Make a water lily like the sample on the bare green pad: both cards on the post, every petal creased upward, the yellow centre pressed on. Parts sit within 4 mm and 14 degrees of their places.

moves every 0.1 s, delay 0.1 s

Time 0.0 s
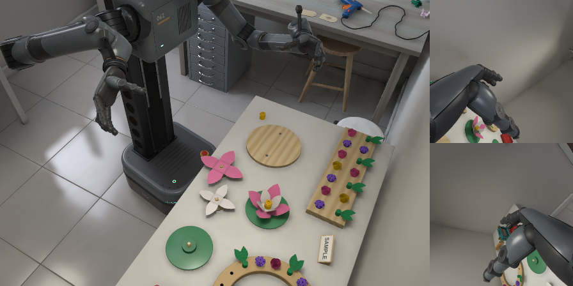C549 R441663424567499425433542439096t517487622i529606624m506607625r482607621e347676498 L563679503438486423421510561096t517513622i529394624m506393625r482393621e528737613

hold
B500500496
B500500484
B500500468
R498500500 B500500452
L498499498 B500500441
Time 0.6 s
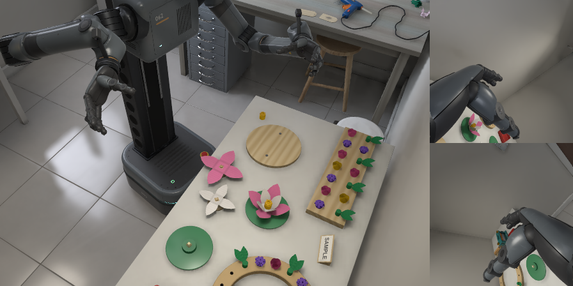C549 R428663424560499420428542445096t517487622i529606624m506607625r482607621e340676506 L556679493432486428427510567096t517513622i529394623m506393625r482393621e530737606

R497500500 L498499498 B500500434
B500500431
B500500430
B500500432
B500500438
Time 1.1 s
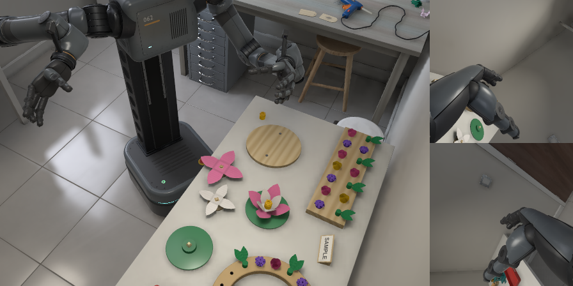C549 R386663431538499407416542465096t517487622i529606624m506607625r482607621e323677534 L528678464416486448447510584096t517513622i529394623m506393625r482393621e532737580

B500500448
R501500500 L500500501 B500500461
B500500476
L502501501 B500500491
R503499499 L503500501
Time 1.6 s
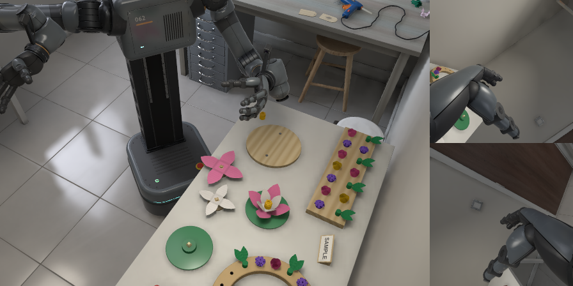C549 R366663439525499403412542477096t517487622i529606623m506607625r482607621e317677549 L511678453410486459458510590096t517513622i529394624m506393625r482393621e531737567

hold
hold
R499500500
hold
L500500500
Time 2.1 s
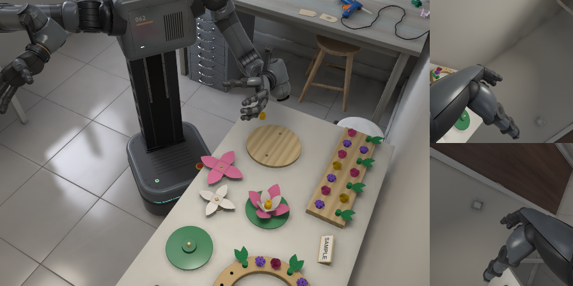C549 R368663438526499403412542476096t517487622i529606623m506607625r482607621e317676548 L512678454410486459458510590096t517513622i529394624m506393625r482393621e531737568

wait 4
Rm500493500r500499500
Rm500467495r502480501
Rm500445474r504449488
Ri500499500m500450458r505438458
Rm500473462r503459448
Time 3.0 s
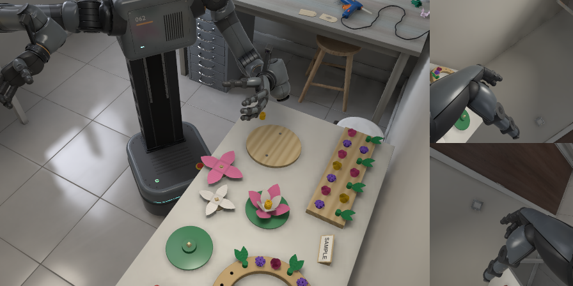C549 R367663438526499403412542476075t517487622i529605624m506552600r486554606e317676548 L512678454410486459458510590096t517513622i529394624m506393625r482393621e531737568

Rm500491479r500486461
hold
Rm500499494r500500495
hold
Lm500507500r500502500
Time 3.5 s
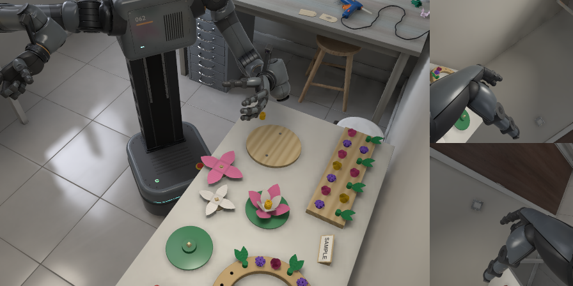C549 R367663438526499403412542476071t517487622i529605624m506544576r487540567e317676548 L512678454410486459458510590096t517513622i529394623m506393625r482393621e531737568

Lm500533495r502520501
Lm500555474r504551488
Li500501500m500550458r505561459
Lm500527462r503542450
Lm500509479
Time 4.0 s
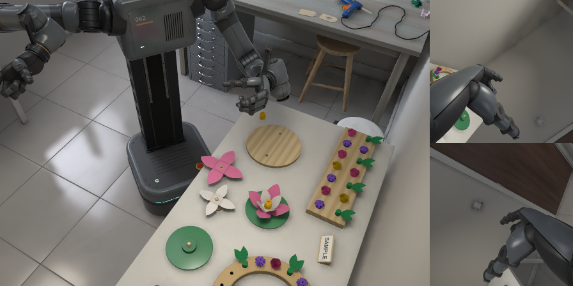C549 R367663438526499403412542476071t517487622i529605624m506544575r487540567e317676548 L512678454410486459458510590072t517513622i529395624m506454586r487459585e531737568

hold
Lm500501494r500501494
Lr500499495
R501501500500499499500
R505504499501498496500
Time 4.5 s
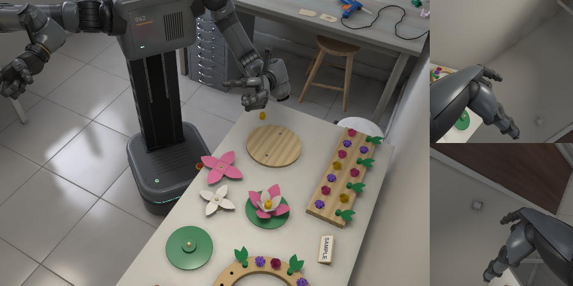C549 R368663438526499403413542476071t517487622i529605624m506544575r487540567e317677548 L512678454410486459458510590071t517513622i529395624m506456575r487460567e531737568

R510508498501496493500
R515511498502494489500
R520515498503492485500e500512496
R526517498503490481500
R532517499504488476500
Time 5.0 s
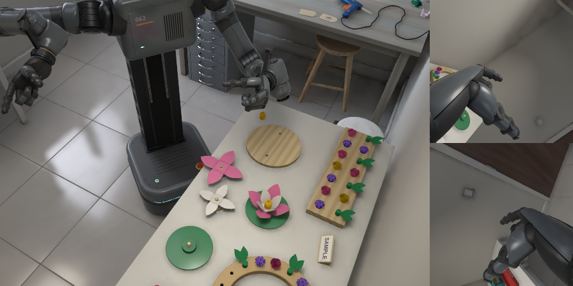C549 R378670438537495407429563468071t517487622i529605624m506544575r487540567e318681546 L512678454410486459458510590071t517513622i529395624m506456575r487459567e531738568

R538517500506486472500e502518492
R545515503507485468500
R550512506508484463500
R553507509510484458500
R554500512512483455500e507525486
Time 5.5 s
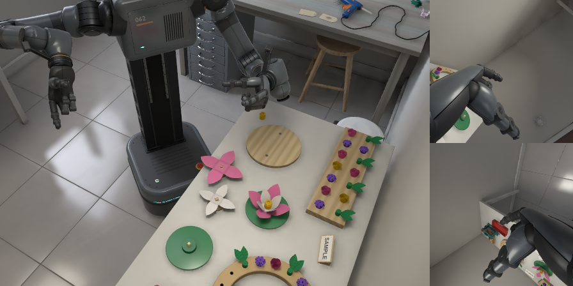C549 R403676441552478418492595470071t517487622i529605624m506544575r487540567e319690540 L512678454410486459458510590071t517513622i529395624m506456575r487459567e531738568

R555492515515483452500
R554484516519483449500
R550478516522483447500
R545473515526482446500e513523477
R539470513530482446500e517523474
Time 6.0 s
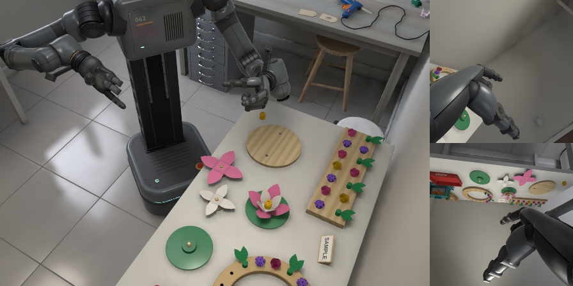C549 R431666449545461420579560515071t517487622i529605624m506544575r487540567e325702528 L512678454410486459458510590071t517513622i529395624m506456575r487459567e531737568

R533469508534483447500e519523472
R529471503538482448500e523522469
R527477497541482451500
R528485491545483455500
R530494487547483459500
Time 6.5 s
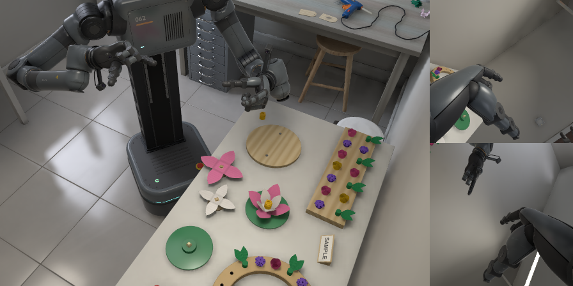C549 R447654449545488411575450544071t517487622i529605624m506544575r487540567e335710512 L512678454410486459458510590071t517513622i529395624m506456575r487459567e531737568

R534504485549484463500e531513468
R539515485550486469500
R544526487550488475500
R548535492550490481500e529498471
R550543499549492487500e527492472
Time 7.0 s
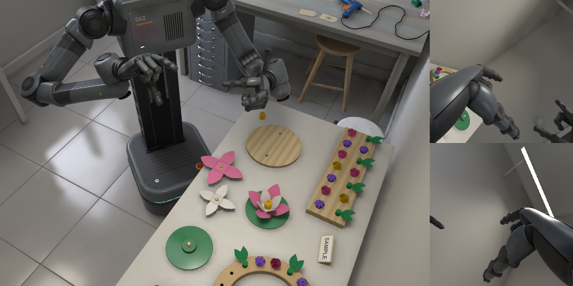C549 R470666443570534437528406480071t517487622i529605624m506544575r487540567e352713495 L512678454410486459458510590071t517513622i529395624m506456575r487459567e531737568

R549550505547495492500e527490474
R546555512545497497500e527489477
R541557517542500502500e526487478
R534558521537502506500e525485480
R527556524532504509500e523485482
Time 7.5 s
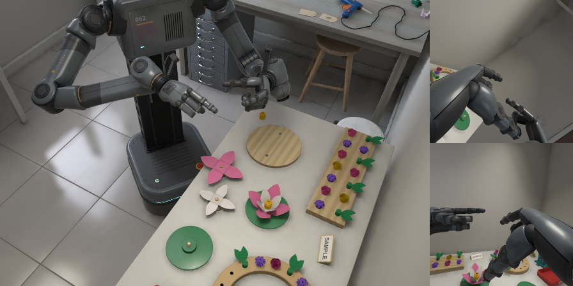C549 R493697452572567481526449418071t517487622i529605624m506544575r487540567e367708483 L512678454410486459458510590071t517513622i529395624m506456575r487459567e531737568

R518553524528505511500e522485485
R511549523523506512500e519485487
R505543521519506513500e517486489
R500537518515506512500e515487491
R497531515511506511500e513487492
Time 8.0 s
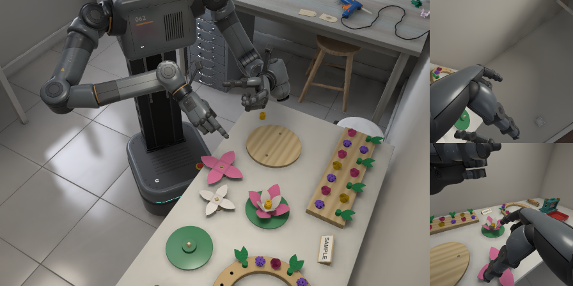C549 R498723465555584505521492403071t517487622i529605624m506544575r487540567e377701477 L512678454410486459458510590071t517513622i529395624m506456575r487459567e531737568

R496525512508505510500e511490494
R496518509506504508500e509493496
R497512506504503505500e505495497
R498506503
R499502501501500501500
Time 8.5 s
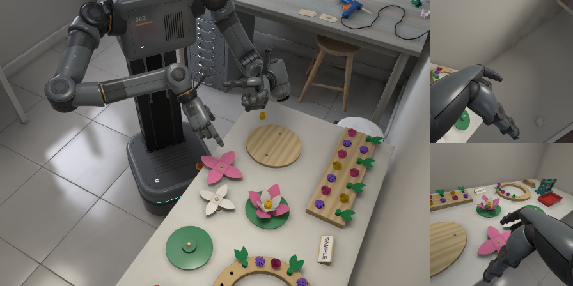C549 R495733469545589510514504401071t517487622i529605624m506544575r487540567e380697475 L512679454410486459458510590071t517513622i529395624m506456575r487459567e531738568

hold
hold
R504508492t500501500i500497501 L501504498502500497500t500499500i500503501
R508518483t500505501i499492501 L503508496504500493500t500494502i499512502
R510527476t500506502 L505512493506500489500t500488502i498516501
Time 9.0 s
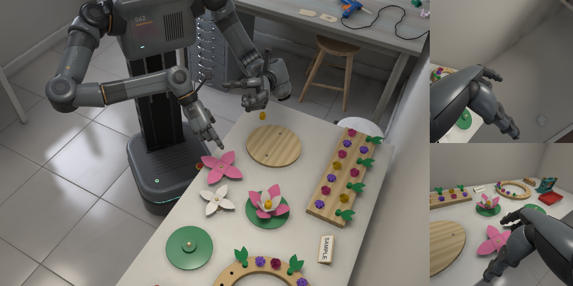C549 R497737466544589511515505401068t517488622i529601624m506544575r487540567e382699475 L512680453409492459458510590067t517512622i528400625m506456575r487459567e534736568

R511531473t500506502i500495501 L505515492508500487500t500486501i499513500
R510528478t500516503i499486502m500500498r500500498e509508502 L505517492508499486500t500489500i499508500
R506522484499501500500t500503500i500500501m500500501r500499500e508505501 L506517492508499485500t500491499
R503512491t500504501i500494501m500500499r500500499 L505516491509500485500t500492501i499512500m500500499r500500499
Rt500494499i501507499m500500501r500500501 L505517491509500485500t500498500i500501500m500499500r500501500
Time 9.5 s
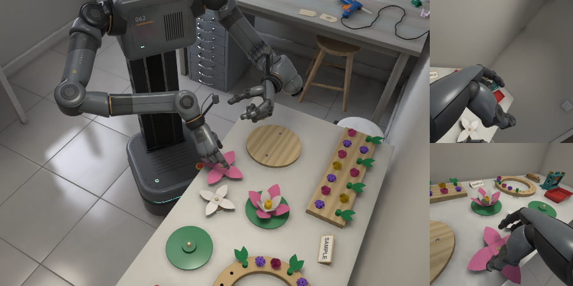C549 R501750455544589510514504401053t517499625i528593626m506544575r487540566e386703476 L515690448411522459460506591040t517493624i527417625m506456575r487459566e544726567

L505517491509499485500t500492500i500505500m500499500
Rt500497499 L505516491509499485500t500500499i501495500m500500501r500500501
Rt500499499 L505516491509499484500
L505517491509500484500
L505517490509500485500t500502500
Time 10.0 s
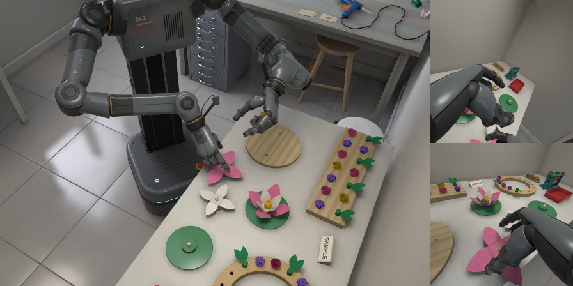C549 R501750455544589510514504401058t517496624i528597625m506544575r487540567e386703476 L519701443423553465460502592039t517492623i527415625m506456575r487460567e551715562

L504517490508499485500
L504517491508499485500
L505517491509500485500
L505517490509500485500
L504518490508499485500
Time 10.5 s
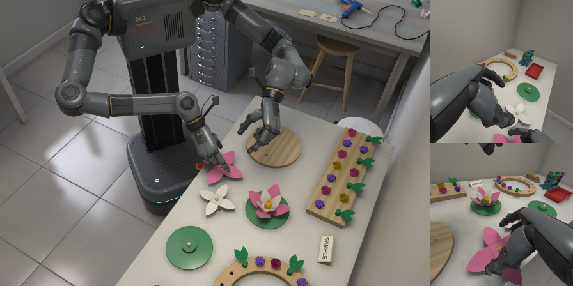C549 R501750455544589510514504401058t517496624i528597625m506544575r487540567e386703476 L522711438441577476459498591041t517493623i527415625m506456575r487460567e553705555

L503517490508499485500e495488483
L503515491508500486500
L502512493506500489500
L502509495504500492500
L502505498502500495500
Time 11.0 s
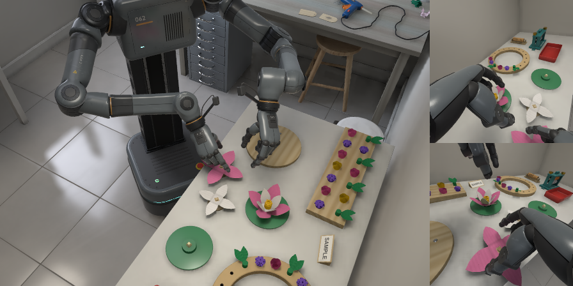C549 R501750455544589510514504401058t517496624i528597625m506544575r487540567e386703476 L524719434460591486458495590041t517493623i527415625m506456575r487460567e550700547

hold
hold
hold
R498509499
R496517497500501500500
R496519497
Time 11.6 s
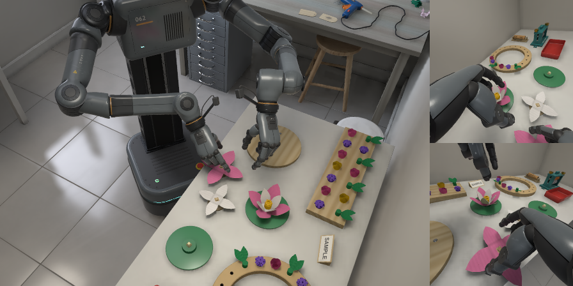C549 R501753455544589510514505401058t517496624i528597625m506544575r487540567e385705477 L525720434462591486457496590041t517493623i527415625m506456575r487460567e550699547

R496517497501501500500
R498516499
R499513500
R499508500
R500502500
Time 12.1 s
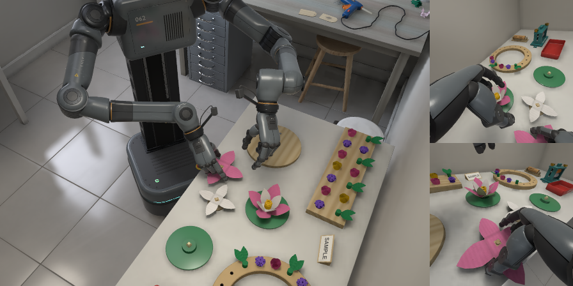C549 R500761454544589510513505401058t517496624i528597625m506544575r487540567e385708478 L525720434462591486457496590041t517493623i527415625m506456575r487460567e550699547

hold
Rt500503500i500499500
Rt500509500i499493500
Rt500512500i499490500
Rt500506500i499490500
Rt500504500i500498500
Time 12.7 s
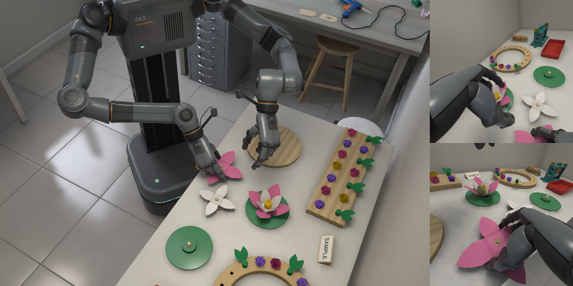C549 R500761454544589510513505401045t517505624i527589625m506544575r487540567e385708478 L525720434462591486457496590041t517493623i527415625m506456575r487460567e550699547

Rt500501500i500502500
Rm500500499r500500499
hold
hold
R499488501m500500499r500500499e498493497 L493508497
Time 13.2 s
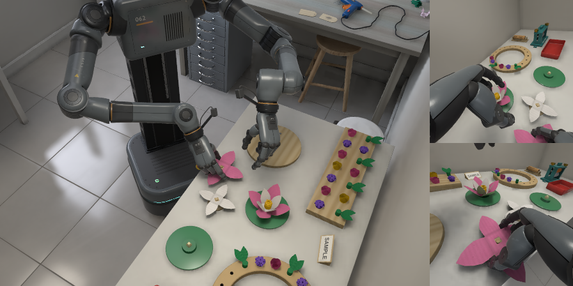C549 R500761454544589510513505401044t517506624i527590625m506544574r487540566e385708478 L525720434462591486457496590041t517493623i527415625m506456575r487460567e550699547

R497477503e496487495 L485517494
R489474510499500500500e487488497 L477526490
R479475520e478490500 L473532488500499500500
R472477527499499500500e472491503 L470535487
R470480530e470491505 L470535487
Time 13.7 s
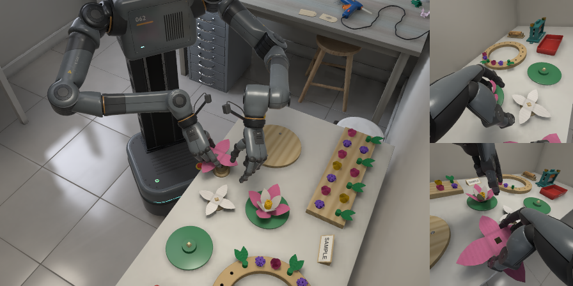C549 R492748462545589509513504401044t517506624i527590625m506544573r487540565e376702477 L513735428462591487457495590041t517493623i527415625m506456575r487460567e544704542

R474485526500499500500e475492505 L472533488
R482490518 L476529490
R491495510 L481524491
L486518493
L493509497
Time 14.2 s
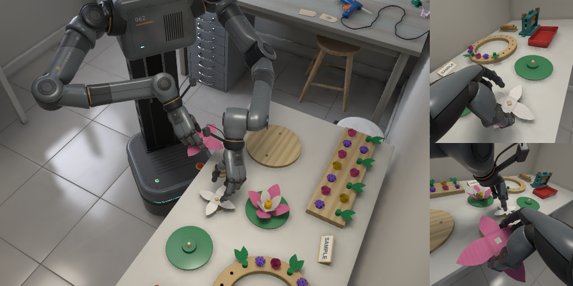C549 R483743470545589509514504401044t517506624i527590625m506544573r487540565e368700479 L500749422462591487457495590041t517493623i527415625m506456575r487460567e535709536

L498503500
L500500500
hold
L500501500
L501507499
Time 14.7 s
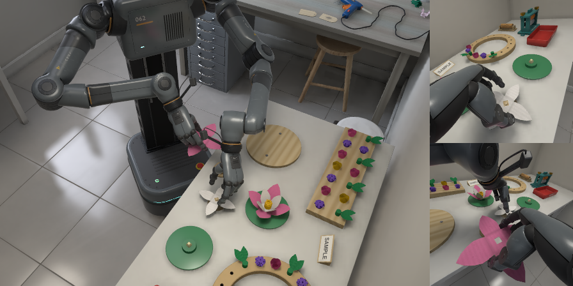C549 R483743470544589510514504401044t517506624i527590625m506544573r487540565e368700479 L500750422462591486457495590041t517493623i527415625m506456575r487460567e535709536

L503513497500501500500
L502514497500502501500
L501513498
L501511499
L500510500
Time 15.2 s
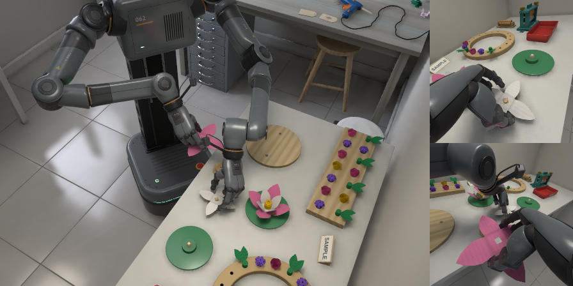C549 R483743470544589510514504401044t517506624i527590625m506544573r487540565e368700479 L501757421461591487458495591041t517493623i527415625m506456575r487460567e533711536

hold
L500502500
hold
Lt500494500i500505500
Lt500489500i499510500
Lt500488500i499511500
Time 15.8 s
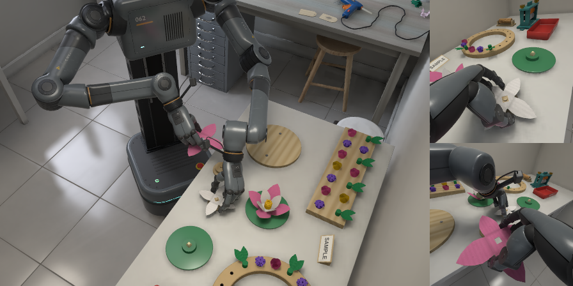C549 R483743470544589510514504401044t517506624i527590625m506544573r487540565e368700479 L501759421461591487458495591036t517490623i527418625m506456575r487460567e532711536

Lt500501500i500501499
Lt500503500i500500499m500500499r500500499
Lt500501500i500501500m500500498
Lr500500498
hold
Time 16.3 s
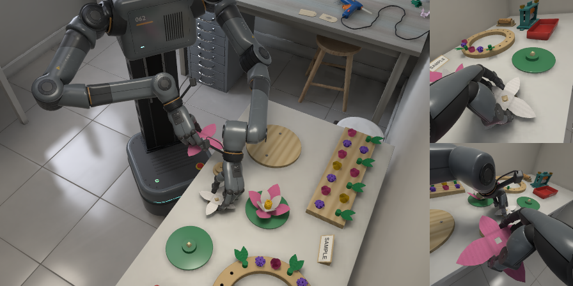C549 R483743470544589510514504401044t517506624i527590625m506544573r487540565e368700479 L501759421461591487458495591031t517487624i526423625m506456574r487460566e532711536

Lt500498500i500502500
hold
hold
L500489501
L501478503
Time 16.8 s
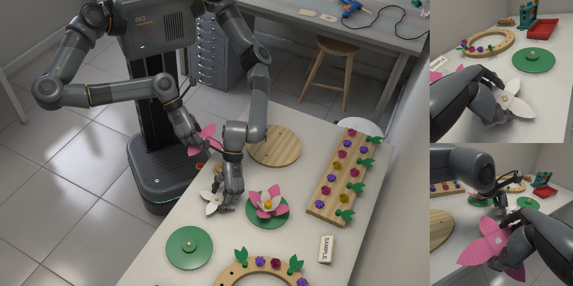C549 R483743470544589510514504401044t517506624i527590625m506544573r487540565e368700479 L501759421461591487458495591029t517486624i526424625m506456573r487460565e533711536

L506475513500499499500e514497509
R500500499 L511477524501498500500
R504504492 L516480534501497500500
R508509483 L519482540500496500500
R511513474 L520483543500496500500
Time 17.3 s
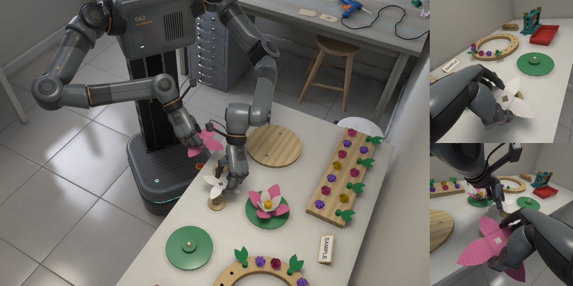C549 R484744467544589510514504401044t517506624i527590625m506544573r487540565e369700479 L506746433462591485455495589029t517486624i526424625m506456573r487460565e545710548

R513515469 L520484543501496500500
R511513473500500499500e511502497 L520486543501496500500e523498538
R508510480e508500497 L520489544501496501500t500498500i500502500
R504505490 L520491545501496501500
L516494537501497500500t500495500i500503500m500500502r500500502
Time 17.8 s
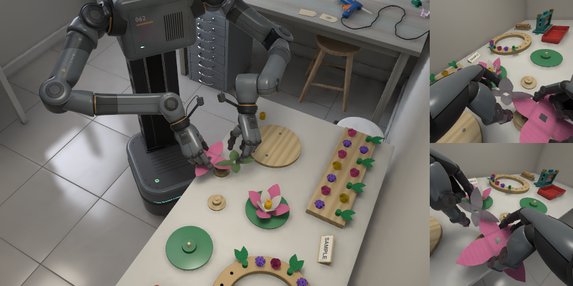C549 R490751454545589510514504401044t517506624i527590625m506544573r487540565e374702478 L517738456463591482448496585027t517484624i526426625m506456573r487460565e558708570

L508498519
L502500504t500499500m500500501r500500501
hold
Lt500499500i500502500
Lm500500499r500500499
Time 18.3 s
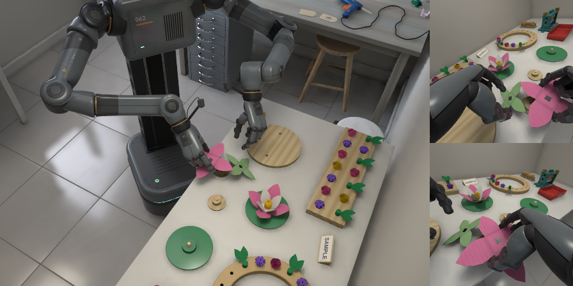C549 R490751454545589510514504401044t517506624i527590625m506544573r487540565e374702478 L520737463464591482446495584023t517481624i526428625m506456575r487460567e560706574

Lt500499500i500499500m500500501r500500501
Lt500499500i500499500m500500501
Lt500501500i500496500r500500501
Lt500508501i501488502
Lt500518501i502480501m500500499
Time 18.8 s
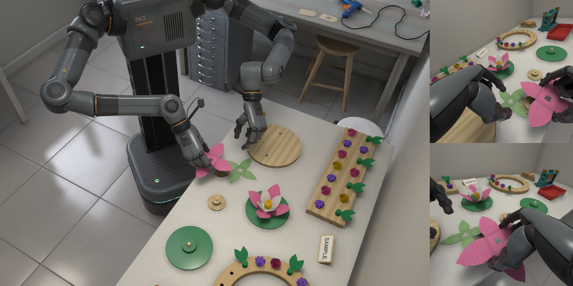C549 R490751454545589510514504401044t517506624i527590625m506544573r487540565e374702478 L520737463464591482446495584023t517481624i526426625m506456575r487460567e560706574

Lt500528499i503473499
Lt501521499i502481498
hold
Lt500507498i500496499
Li500497499
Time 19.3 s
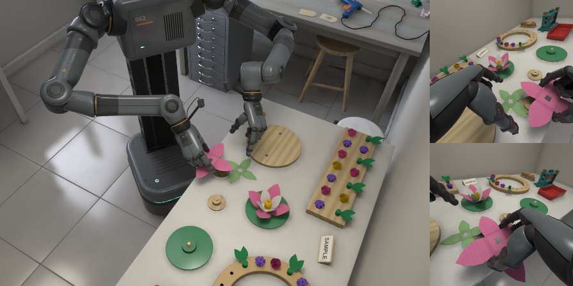C549 R490751454545589510514504401044t517506624i527590625m506544573r487540565e374702478 L520737463464591482446495584065t518508623i529398625m506456575r487460567e560706574

hold
hold
hold
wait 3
R498499491 L500501498500501498500t500493502i500502501
R496498482 L499504496501502496500t500487501i500507501
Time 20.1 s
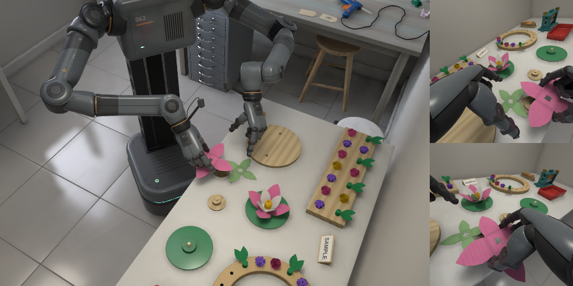C549 R490751453545589510514504401044t517506624i527590625m506544573r487540565e374701478 L520737463465592482446496584069t517511622i529395624m506456575r487460567e560706574

R495498477 L499506494502504494500t500484499i499511501
R495498476 L499507493502505493500t500488495i499512500
R495498476 L499509492502505492500t500489488i499511494
R495498476 L499510492503506490500t500490487i499511489
R495498478 L499510491503506490500t500496493i500511485
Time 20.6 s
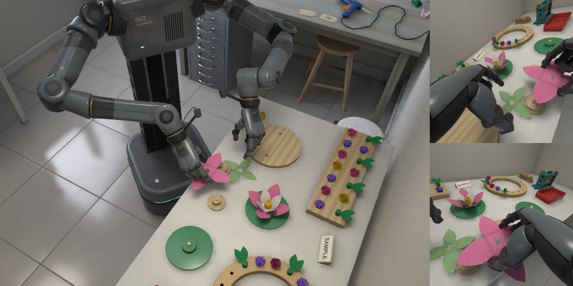C549 R487750439545589510514504401044t517506624i527590625m506544573r487540565e373699477 L520742459477597490454499589036t517489613i527416619m506456575r487460567e558705567

R496498481e500493498 L499510491503506490500t500497495i500504493
R498498489 L499511491503506490500t500500499i500501498
L499510491502506491500t500498498r500500499
L499509493502505492500i500502497
R500500501 L499507494502504492500t500499500i500501500
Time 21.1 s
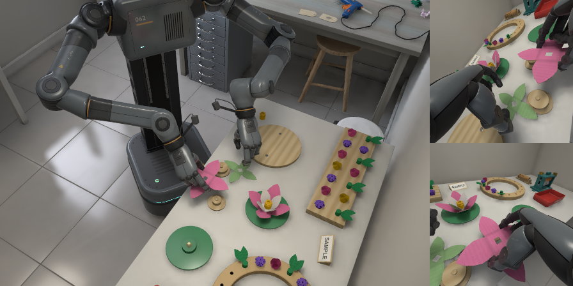C549 R486750434545589510514504401044t517506624i527590625m506544573r487540565e373697476 L520748455493600497464501593030t518486608i527421611m506456575r487460567e555704559

L499506495501503494500t500499500i500501500m500500499r500500499
L499504495501503496500t500500499i500500499m500500501r500500501
L499503498m500500501r500500501
hold
hold
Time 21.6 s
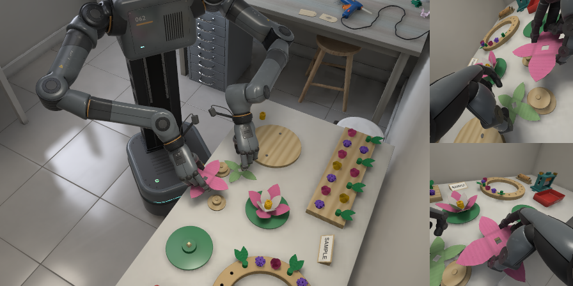C549 R486750434545589510514504401044t517506624i527590625m506544573r487540565e373697476 L520750453500600499468501595029t518485608i527422609m506456575r487460567e554704556

hold
L501509500499501499500
L501519500498501499500
L502524501498501500500
L502522501499502500500e497511505
L501518500
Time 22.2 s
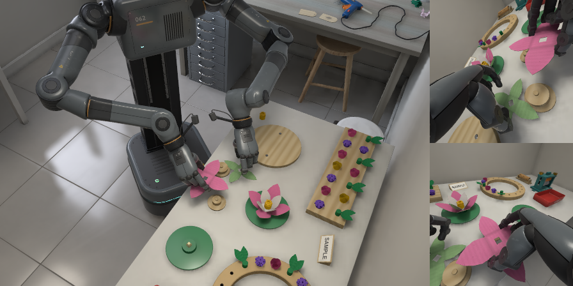C549 R486750434545589510514504401044t517506624i527590625m506544573r487540565e373697476 L521758453501600497469503595029t518485608i527422609m506456575r487460567e553708558

L499513500
L499507500
hold
hold
L500500501
L500501500
